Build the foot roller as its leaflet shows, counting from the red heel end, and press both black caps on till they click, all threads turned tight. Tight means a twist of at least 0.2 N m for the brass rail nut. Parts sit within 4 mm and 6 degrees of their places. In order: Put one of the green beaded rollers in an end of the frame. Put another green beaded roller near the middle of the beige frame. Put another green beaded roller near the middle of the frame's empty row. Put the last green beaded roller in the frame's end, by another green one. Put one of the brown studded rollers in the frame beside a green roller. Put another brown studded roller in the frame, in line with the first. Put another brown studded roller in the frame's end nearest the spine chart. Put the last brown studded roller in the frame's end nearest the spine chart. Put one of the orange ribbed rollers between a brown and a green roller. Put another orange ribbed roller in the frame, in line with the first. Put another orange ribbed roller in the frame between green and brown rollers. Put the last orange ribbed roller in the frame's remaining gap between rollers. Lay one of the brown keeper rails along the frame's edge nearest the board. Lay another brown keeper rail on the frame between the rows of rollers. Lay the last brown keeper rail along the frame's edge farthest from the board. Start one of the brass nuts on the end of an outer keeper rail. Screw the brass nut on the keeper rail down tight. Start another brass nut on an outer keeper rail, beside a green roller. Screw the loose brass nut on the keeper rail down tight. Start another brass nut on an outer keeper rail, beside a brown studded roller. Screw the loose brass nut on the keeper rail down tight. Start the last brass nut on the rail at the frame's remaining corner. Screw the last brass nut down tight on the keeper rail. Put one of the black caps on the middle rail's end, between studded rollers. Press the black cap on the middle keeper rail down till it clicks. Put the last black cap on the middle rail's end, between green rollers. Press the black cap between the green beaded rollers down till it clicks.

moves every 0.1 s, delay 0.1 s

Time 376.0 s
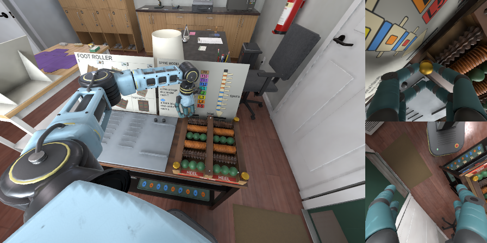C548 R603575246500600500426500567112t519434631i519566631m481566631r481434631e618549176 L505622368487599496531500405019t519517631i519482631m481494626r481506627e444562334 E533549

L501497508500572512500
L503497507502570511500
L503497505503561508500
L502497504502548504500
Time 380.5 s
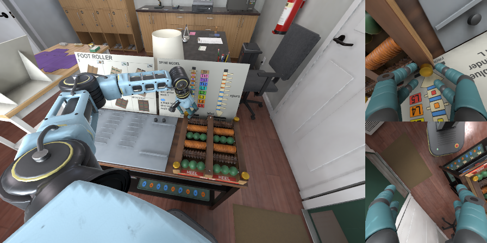C548 R603575246500600500426500567112t519434631i519566631m481566631r481434631e619549177 L510621372511596525409499542033t519525631i519475631m481476631r481524631e431563331 E533549

L497499505501445500500
L497499506501460500500
L498499504501475500500
L498499501501487500500
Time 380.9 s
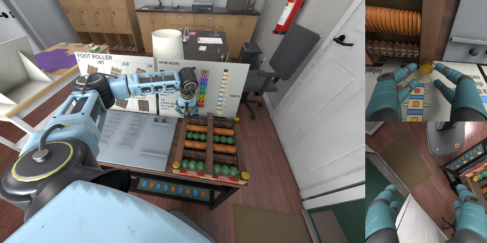C548 R603575246500600500426500567112t519434631i519566631m481566631r481434631e618549176 L509621374499596527400499498033t519525631i519475631m481476631r481524631e437564333 E533549

hold
hold
hold
L500500500
hold
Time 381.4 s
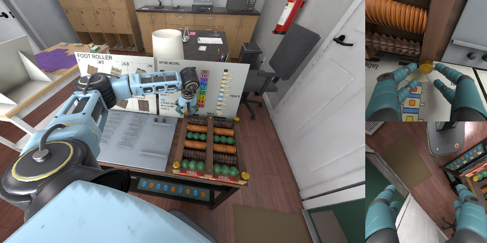C548 R603575246500600500426500567112t519434631i519566631m481566631r481434631e619549177 L508621374498596528400499495033t519525631i519475631m481476631r481524631e437564333 E533549

hold
Lt500495500i500505500m500504501r500496501
hold
Lt500495500i500505500m500505500r500496500
Lt500495500i500505500m500506500r500495500
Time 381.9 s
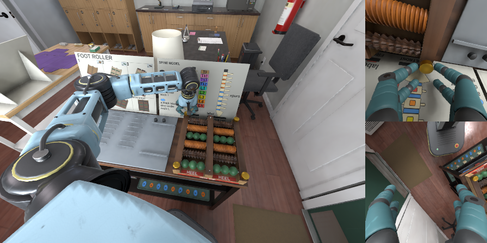C548 R603575246500600500426500567112t519434631i519566631m481566631r481434631e619549177 L509621374498596528400499495026t519521631i519479631m481479631r481521631e437564333 E533549

Lt500497499i500505499m500505499r500495499
L500499499500503500500t500486494i500521491m500520491r500479491
L501499499500513500500t500477488i500534481m500532481r500467481
L503499499499527500500t500476488i500535479m500530481r500470481e492495498
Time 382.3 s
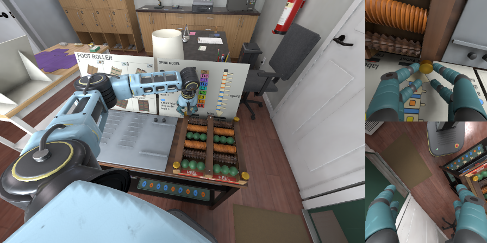C548 R603575246500600500426500567112t519434631i519566631m481566631r481434631e619549176 L509621374499596528400499500019t519518630i519482630m481494626r481505626e437564332 E533549

L504498498499545500500t500479490i500532482m500518489r500482489
L506498496500560500500t500480491i500531483m500517490r500483490
L506498494500569499500i500530484r500484491
L506498493499573500500m500516491
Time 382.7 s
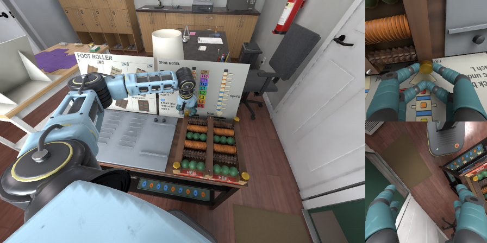C548 R603575246500600500426500567112t519434631i519566631m481566631r481434631e619549176 L511622373513596524413499549019t519518630i519483630m481495626r481505626e432563331 E533549

L505498492498574503500
L505499491497574507500t500481492i500529485r500485491
L504499490498574510500
L502499489500574511500i500528485m500515491
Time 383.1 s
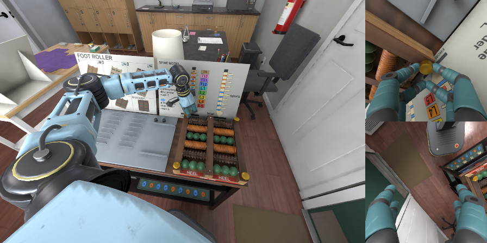C548 R603575246500600500426500567112t519434631i519566631m481566631r481434631e619549176 L513622370520598503491499600019t519518630i519483630m481495626r481505626e434564332 E533549

L500499488503574511500t499482492r500485492e522495507
L497500488505574511500i500528486m500515492r500486492
L495500489507574510500
L493499490509574508500
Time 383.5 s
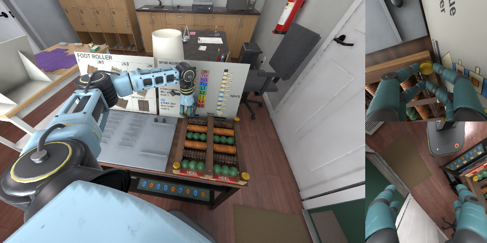C548 R603575246500600500426500567112t519434631i519566631m481566631r481434631e619549176 L512622367508600495562499579019t519518630i519483630m481495626r481505626e440562333 E533549

L491499492507574505500
L489499494505574502500
L488498497502574501500
L489498499501572500500
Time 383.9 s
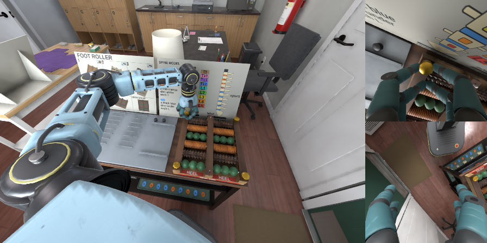C548 R603575245500600500426500567112t519434631i519566631m481566631r481434631e619549176 L509623365501600500600499504019t518518630i519483630m481495626r481505626e438562333 E533549

L490498500500562500500
L492498501500549500500
L495498500500533500500
L497498499501519500500
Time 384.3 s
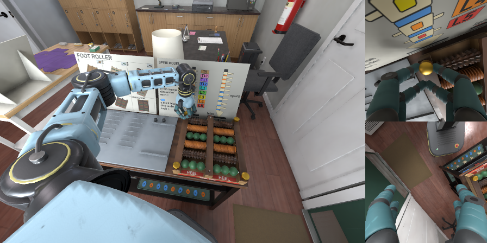C548 R603575245500600500426500567112t519434631i519566631m481566631r481434631e618549176 L506623366500600499577499437019t518517630i519482630m481495626r481505626e437562332 E533549

L498498498501509500500
hold
hold
hold
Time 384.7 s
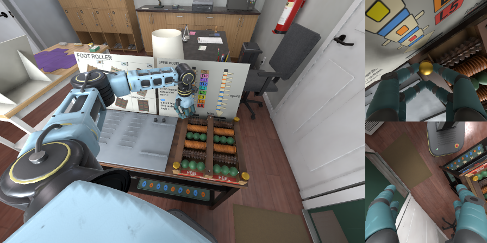C548 R603575245500600500426500567112t519434631i519566631m481566631r481434631e618549176 L505623366500600500572500431019t518517630i519482631m481495626r481505626e437562332 E533549

Lt500487495i500522490m500511494r500490494
Lt500496498i500508497m500504498r500496498
Lt500501500i500499500m500499500r500501500
L499498498t500503500i500497500m500497500r500503500
Lt500505500i500496500m500495500r500505500e502496501
L499499499500498500500t500507501i500495500m500488503r500511503
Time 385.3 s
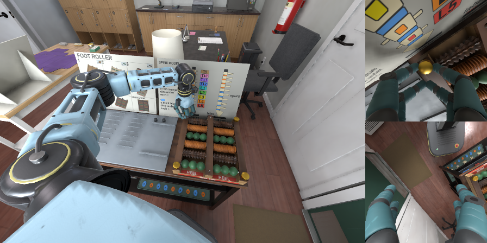C548 R603575246500600500426500567112t519434631i519566631m481566631r481434631e619549176 L505622366500600500572500431026t518521630i519478631m481492627r481509626e437562333 E533549

L501499499500488500500t500504501m500487504r500513504
L503500497500474500500i500499500m500488504r500512504
L506499496500457500500m500492502r500508502
L508499495500443500500
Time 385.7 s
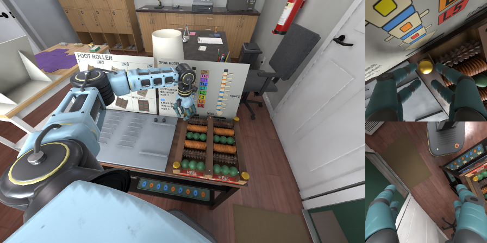C548 R603575246500600500426500567112t519434631i519566631m481566631r481434631e619549176 L506623366500600500583499445033t518525631i519475631m481479630r481521630e437561333 E533549

L509500497501435500500
L510500499500432500500m500498500r500502500
L510499501497431499500
L509498504493431497500
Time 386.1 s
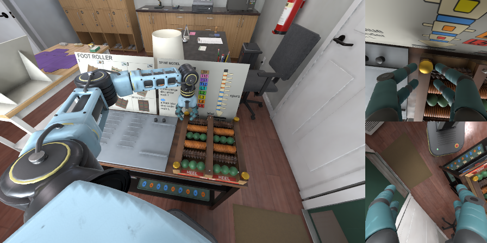C548 R603575246500600500426500567112t519434631i519566631m481566631r481434631e619549177 L510623365501600500599499516033t518525631i519475631m481476631r481524631e440562334 E533549

L504498507491431494500e500501500
L500498510492431492500
L495497510493430490500
L492498508495430489500
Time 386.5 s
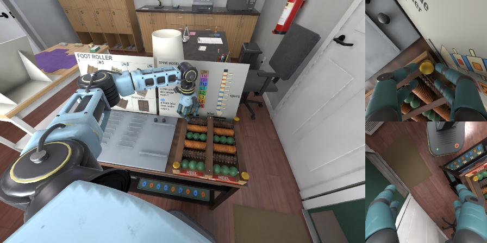C548 R603575246500600500426500567112t519434631i519566631m481566631r481434631e618549176 L511622368510599494556499583033t518525631i519475631m481475631r481525631e438563333 E533549

L493498505498431488500
L495498502500431489500
L498498501501431492500
L500499501501431495500
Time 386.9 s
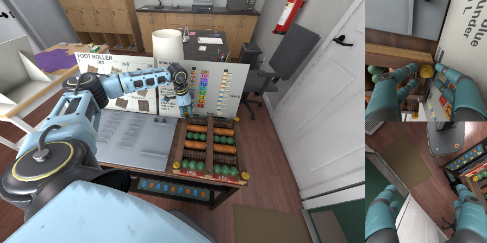C548 R603575246500600500426500567112t519434631i519566631m481566631r481434631e619549176 L510622370524597507478498598033t518525631i519475631m481475631r481525631e429563330 E533549

L501499503501431498500e507499503
L501499504501432499500
L501499506501441499500
L500499507501454499500
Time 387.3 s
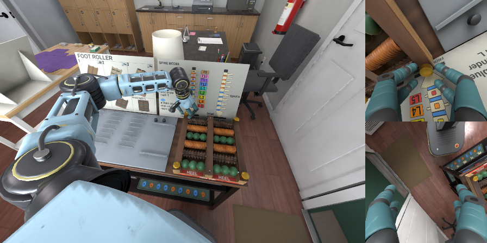C548 R603575246500600500426500567112t519434631i519566631m481566631r481434631e619549176 L510622372512596525411499545032t518525631i519476631m481475631r481525631e432564331 E533549

L500499506500469500500
L499499503500482500500
hold
hold
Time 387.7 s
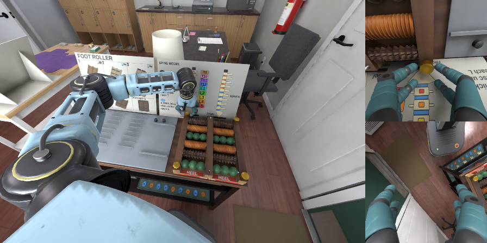C548 R603575246500600500426500567112t519434631i519566631m481566631r481434631e618549176 L510622374505596527402499519032t518525631i519476631m481475631r481525631e435564332 E533549

L499500500500499500500
hold
hold
L499499499
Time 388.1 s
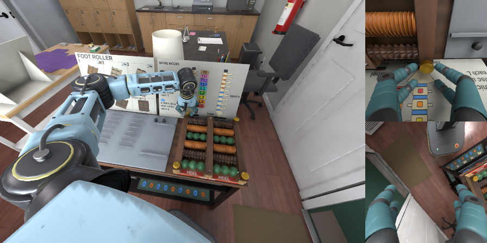C548 R603575246500600500426500567112t519434631i519566631m481566631r481434631e618549176 L510622374504596527402499518032t518525631i519476631m481475631r481525631e435564332 E533549

Lt500495500i500504500m500504500r500496500
hold
Lt500495500i500504500m500504500
Lt500498500i500504500m500504500r500496500
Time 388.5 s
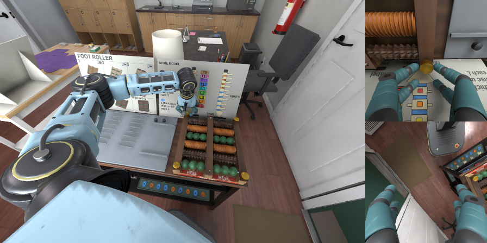C548 R603575246500600500426500567112t519434631i519566631m481566631r481434631e619549176 L509622374504596527402499518025t518520631i519480631m481479631r481521631e435564332 E533549

Lt500501500i500504500m500504500r500496500
Lt500501500i500499500m500504500
L501500499500507500500t500498500i500501500m500501500r500500501
L502500499500519500500t500486496i500518493m500516494r500484494
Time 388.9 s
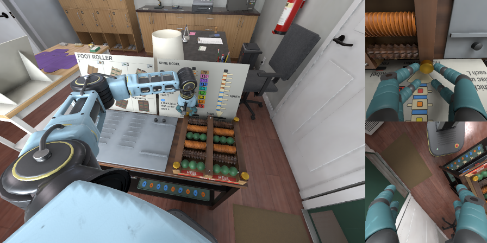C548 R603575246500600500426500567112t519434631i519566631m481566631r481434631e618549176 L510622374505596527402499520025t518521631i519480631m481483631r481518631e435564332 E533549

L503500498500534500500t500476489i500534482m500530483r500469483e490497497
L504499497500550499500t500473486i500538477m500534478r500466478
L505499496500560499500m500523484r500477484
L506498495500566499500t500477489i500534480m500520488r500481488
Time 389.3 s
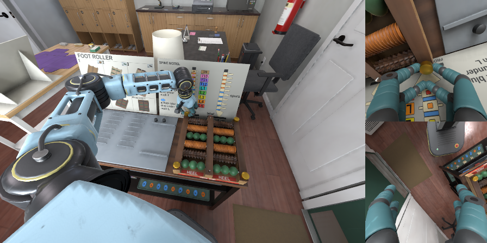C548 R603575246500600500426500567112t519434631i519566631m481566631r481434631e619549177 L511622373519596519430500571018t519517630i519483630m481495626r481505626e432563331 E533549

L506498493500568501500t500478490i500533481m500518489r500482489
L506499492499569505500t499479490i500532482
L505499491499569508500t499480491i500532483m500517490r500483490
L504499490500569511500i500531483r500484490e526496509
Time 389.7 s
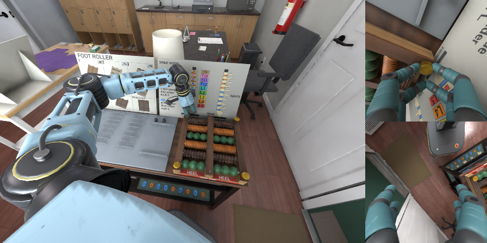C548 R603575246500600500426500567112t519434631i519566631m481566631r481434631e619549176 L513622370522598503492499600019t519518630i519483630m481495626r481505626e434564331 E533549

L502499489502569511500m500516490
L500500489504570511500r500484491
L498500488507570510500
L496500489509569508500
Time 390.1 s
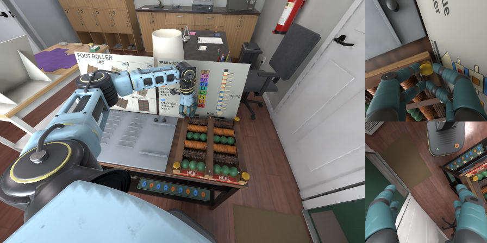C548 R603575246500600500426500567112t519434631i519566631m481566631r481434631e619549176 L511623367506600496574499567019t519518630i519483630m481495626r481506626e440563333 E533549

L494499490508569506500
L492499492505569503500
L492498494502563501500
L492498495501553500500
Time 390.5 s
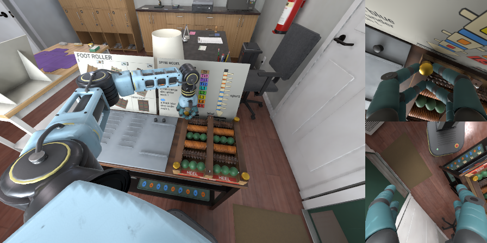C548 R603575245500600500426500567112t519434631i519566631m481566631r481434631e619549176 L509623365501600500600499497019t519518630i519483630m481495626r481506626e439562333 E533549

L494498496500538500500
L496498496500524500500t500481492i501531484m500516491
L498498496500513500500
hold
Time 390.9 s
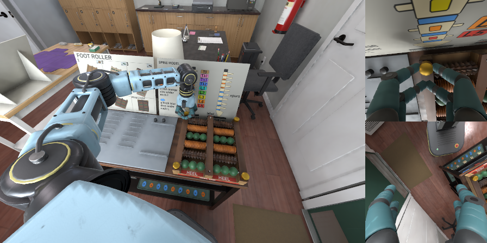C548 R603575245500600500426500567112t519434631i519566631m481566631r481434631e618549176 L507623365501600500595499470019t519517630i519482631m481495626r481506626e438562332 E533549

hold
L500498496500501500500
Li501530484m500515491r500485491
Lt499482492i501530484
Lt499486495i501523489m500511494r500489494
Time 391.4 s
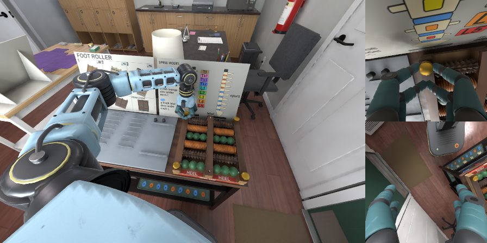C548 R603575245500600500426500567112t519434631i519566631m481566631r481434631e618549176 L507623366501600500595499469019t519517630i519482631m481495626r481506626e438562332 E533549

Lt500495498i500508497m500504498r500496498
Lt500501500i500499500m500499500r500501500
Lt500503500i500497500m500497500r500503500
L499499497t500505500i500496500m500495500r500505500
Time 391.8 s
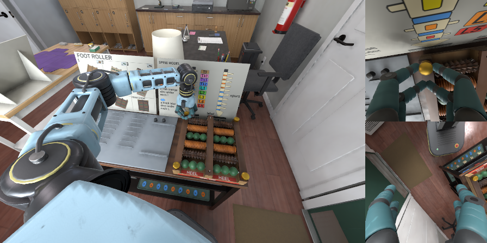C548 R603575245500600500426500567112t519434631i519566631m481566631r481434631e618549176 L507623365501600500595499469023t519519630i519479631m481493626r481507627e438562333 E533549

Lt500506501i500496500m500488503r500511503
L500500499500497500500t499504501m500487504r500513504
L502500499500487500500i500499500m500488504r500511504
L504499499500474500500m500492502r500508502e506497502
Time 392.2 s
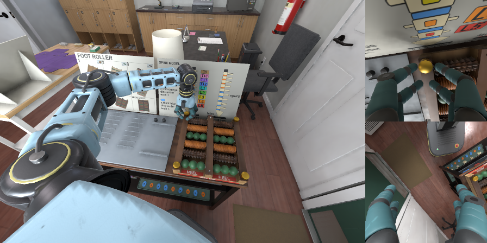C548 R603575246500600500426500567112t519434631i519566631m481566631r481434631e619549176 L508623365501600500596499473033t519525631i519475631m481481630r481519630e438562333 E533549

L506499499497458500500m500495501
L508498501493444499500
L508498503490436498500r500502500
L507498505489433496500
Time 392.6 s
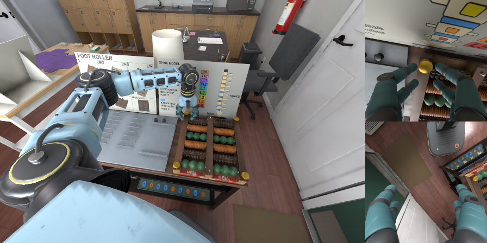C548 R603575246500600500426500567112t519434631i519566631m481566631r481434631e618549177 L510623365502600495598499521033t518525631i519475631m481477631r481523631e440562334 E533549

L504497508490432493500
L499498509492431491500
L494498509494431490500
L492498507495431490500
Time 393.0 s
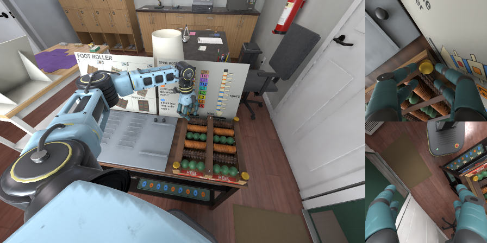C548 R603575246500600500426500567112t519434631i519566631m481566631r481434631e618549176 L511622368516598491553499585033t518525631i519475631m481476631r481524631e435564332 E533549

L493498504498431492500e472495490
L496499502499431495500
L499499501500431498500
L500499501500431499500
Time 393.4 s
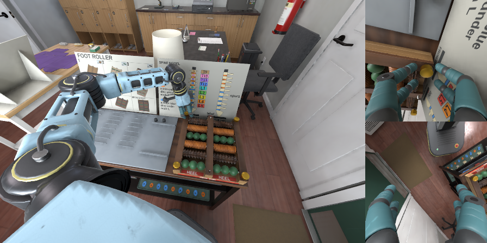C548 R603575246500600500426500567112t519434631i519566631m481566631r481434631e619549177 L510621370525596510465499594033t518525631i519475631m481476631r481525631e428562330 E533549

L501499502501431499500
L501499504501433499500
L501499506501442500500
L500499508500454500500
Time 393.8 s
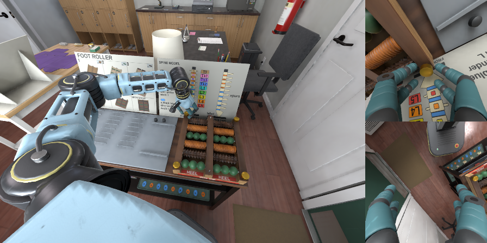C548 R603575246500600500426500567112t519434631i519566631m481566631r481434631e619549177 L510621372513596524414500550032t518525631i519477631m481476631r481525631e432563331 E533549

L500500506500469500500
L499500503500482500500
L499499500501491500500
hold
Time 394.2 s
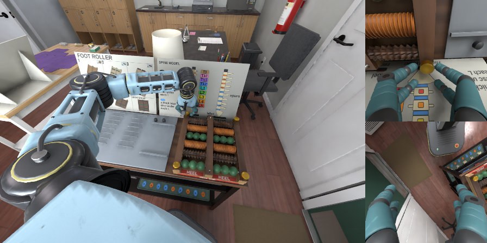C548 R603575246500600500426500567112t519434631i519566631m481566631r481434631e618549176 L510621374504596527401499517032t518525631i519476631m481476631r481525631e436563332 E533549

hold
hold
hold
Lt500495500i500505500m500504500r500490500
hold
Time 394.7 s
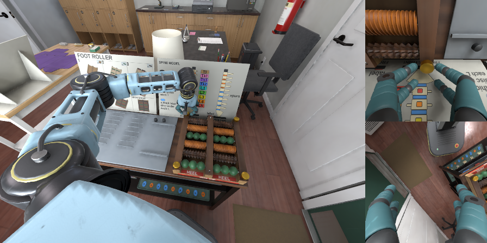C548 R603575246500600500426500567112t519434631i519566631m481566631r481434631e619549177 L510621374503596528401499515031t518524631i519477631m481477631r481523631e436563332 E533549

L499500499500501500500t500495500m500504500r500496500
Lt501500500i500505500m500504500r500496500
Lt500501500m500504500
L500499500500502500500i500499500m500504500
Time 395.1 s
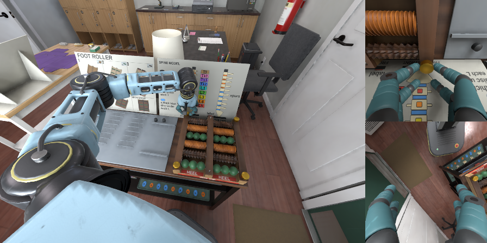C548 R603575246500600500426500567112t519434631i519566631m481566631r481434631e619549177 L510621374504596527401499516024t519522631i519481631m481482631r481516631e436563332 E533549

L501499499500512500500t500494498i500508497m500506498r500493498
L502499499500525500500t500482493i500525489m500522490r500478489
L504500498500542500500t500472487i500538477m500534479r500466477e490495497
L505499496499555499500t500471485i500541473m500533477r500468476e488496496
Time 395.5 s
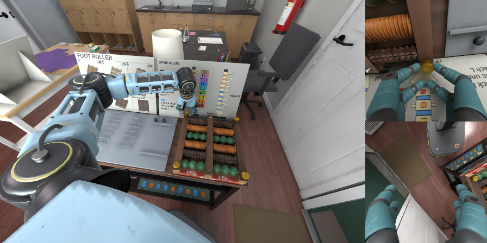C548 R603575246500600500426500567112t519434631i519566631m481566631r481434631e619549176 L510622373510596525408499540020t519519630i519483630m481493627r481504626e434563332 E533549

L505499495499563499500t500471485i500541472m500528480r500473479
L505499494500567500500i500540473r500473480
L505499494499568503500t499472486
L505499493498568507500
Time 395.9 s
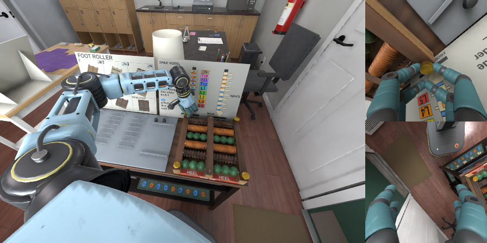C548 R603575246500600500426500567112t519434631i519566631m481566631r481434631e619549177 L513622371523597508469499595018t519518630i519484630m481494626r481504626e432563331 E533549

L504499492499568509500
L504499491501568511500
L502499490503569511500
L500499489505567510500t500473487i500539474m500527481r500474481e520495506
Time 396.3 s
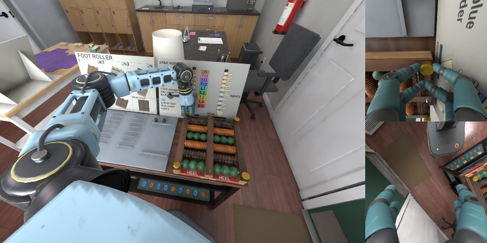C548 R603575246500600500426500567112t519434631i519566631m481566631r481434631e619549176 L513622368513599496537499593018t519518630i519484630m481494626r481504626e439563333 E533549

L499500490507558510500
L499499491508545508500
L500499493506530506500
L501498495503518503500m500526482
